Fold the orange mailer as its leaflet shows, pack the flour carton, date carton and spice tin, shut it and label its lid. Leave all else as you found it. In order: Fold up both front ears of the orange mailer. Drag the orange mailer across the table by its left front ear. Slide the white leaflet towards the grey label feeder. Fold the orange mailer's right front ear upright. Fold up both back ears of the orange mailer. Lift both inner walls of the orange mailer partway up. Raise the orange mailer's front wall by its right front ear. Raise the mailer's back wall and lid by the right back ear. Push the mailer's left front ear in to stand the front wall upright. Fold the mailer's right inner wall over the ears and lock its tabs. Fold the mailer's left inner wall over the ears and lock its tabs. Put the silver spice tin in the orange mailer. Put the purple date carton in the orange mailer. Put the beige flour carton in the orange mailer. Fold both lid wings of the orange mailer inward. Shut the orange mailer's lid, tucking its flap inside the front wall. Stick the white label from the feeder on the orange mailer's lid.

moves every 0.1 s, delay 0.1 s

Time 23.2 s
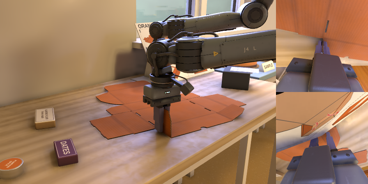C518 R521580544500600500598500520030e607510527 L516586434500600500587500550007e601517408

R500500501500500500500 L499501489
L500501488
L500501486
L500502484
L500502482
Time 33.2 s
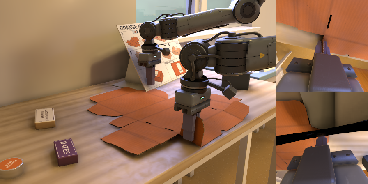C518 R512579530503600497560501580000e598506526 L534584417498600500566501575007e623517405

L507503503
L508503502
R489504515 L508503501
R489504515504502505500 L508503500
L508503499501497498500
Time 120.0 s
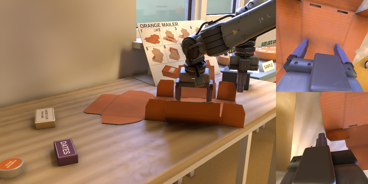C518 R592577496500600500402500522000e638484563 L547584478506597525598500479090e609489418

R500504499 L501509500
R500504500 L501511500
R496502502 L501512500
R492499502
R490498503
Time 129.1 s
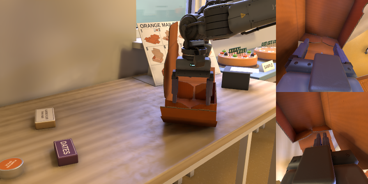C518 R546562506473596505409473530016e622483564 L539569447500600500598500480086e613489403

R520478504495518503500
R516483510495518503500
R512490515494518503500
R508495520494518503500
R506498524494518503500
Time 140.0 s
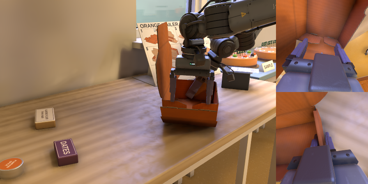C518 R547583504452587511524501597023e637489540 L538568447499600500598501481092e613489403

hold
hold
hold
R502502501501500500480 L500502500500500500500
R502502502 L501503500500500499500
hold
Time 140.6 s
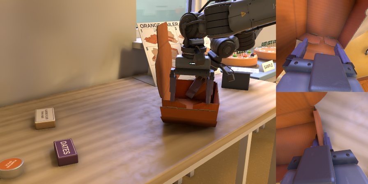C518 R547583504452587511524501597014e637489540 L538568447499600500598501481092e613489403

hold
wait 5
R503504500500500501507
R503506500
R504509500500500502500
R505511500501500503500
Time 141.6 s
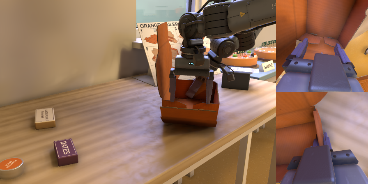C518 R547583504452587511524501597014e637489539 L538569447500600500598500481092e613489404

R506514500501500503507
R507516500501500502507
R508517500501500503500e496501498
R509518500501500504507
R509518500
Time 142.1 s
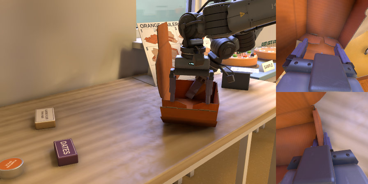C518 R547584504451587511524501597014e636489540 L538569447499600500598501481092e613489403

R509518500
hold
R509518500502499504500
hold
hold
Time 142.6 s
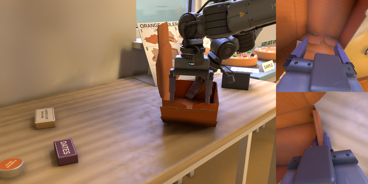C518 R547584504452587511524501597014e636489540 L537569447499600500598501481092e613489403

hold
hold
hold
hold
Le495500496
Le490499492
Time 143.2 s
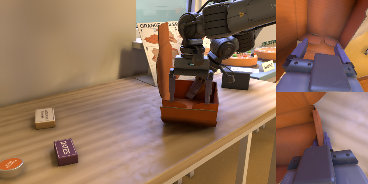C518 R547584504452587511524501597014e636489540 L537569447499600500598501481092e612489403

Le487498491
Le486498490
L504497498500499500460e491499492
L505486498501495501460e506501500
L505477497503491502460e519502506
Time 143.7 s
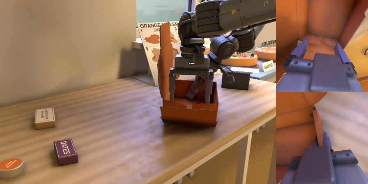C518 R547584504452587511524501597014e636489540 L538567447499600500599501483092e607488399

L505476492504486502460e526501508
L504477488504483502500
L504479487504482502500
L503482485504482503500
L501489481504482503500
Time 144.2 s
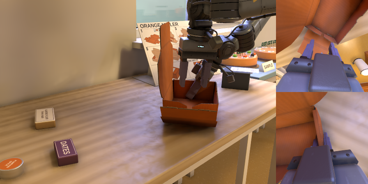C518 R547584504452587511524501597014e636489539 L539553442492599508598507516050e623489404

L498496477504483502500
L496500475505483502500
L495502473505482503500
L495503472504482503500
L494503473504483503500
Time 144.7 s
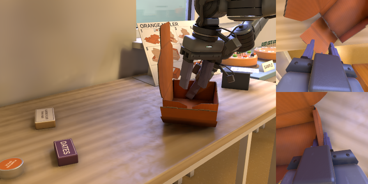C518 R547584504452587511524501597014e636489540 L536553430484598512589508546050e629488406

L495503473504483503500
L495503473504482503500
L494502472504482503500
L495503472504482502500
L495503472504482502500
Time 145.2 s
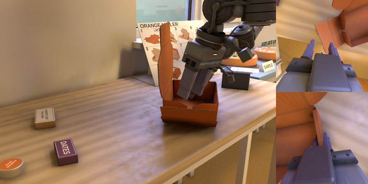C518 R547584504452587511524501597014e636489540 L531554414474596513565507575050e632487408

L495504474505482503500
L495507476505483503500
L495515481504483503500
L494528491504483503500
L496536501503484502500
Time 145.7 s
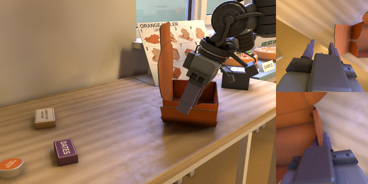C518 R547584504452587511524501597014e636489540 L527561404464593512536502593050e632488411

L498532507503487502500
L501519512502490502500
L505499518
L508484521
L509481523
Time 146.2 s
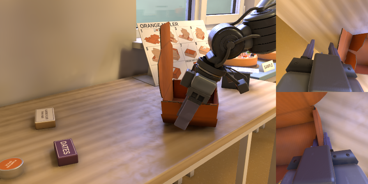C518 R547584504452587511524501597014e636489540 L526568411460591509522500598050e632487413

L509484526
L509487528
L510491528
L510494529
L510497529
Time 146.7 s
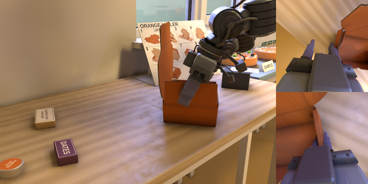C518 R547584504452587511524501597014e636489540 L530560427460591509522500598050e639486416

L509499528
L509502526
L509507524e499500506
L508511522
L508516520
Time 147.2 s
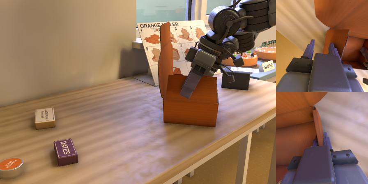C518 R547584504452587511524500597014e636489540 L533561442460591509522500598049e640485416

L507520517500500499497
R508517500502500505500 L506523514
L505527510
L505531506
L505534502500500500500
